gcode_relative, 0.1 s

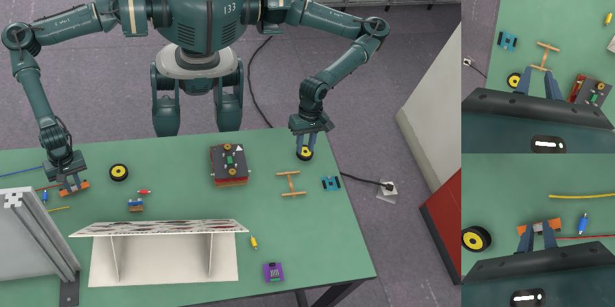R 422 -447 26, 20 5 -98, 31 -95 1, 19. L 444 271 155, 32 3 -95, 8 -100 -1, 27. Base. Camera 1108 -184 1194, -53 17 -83, 17 98 9

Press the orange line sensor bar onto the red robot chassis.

T1 G91 G1 X-2.8 Y13.7 Z14.6 A-1.6 B-0.9 C-0.6 S0.0
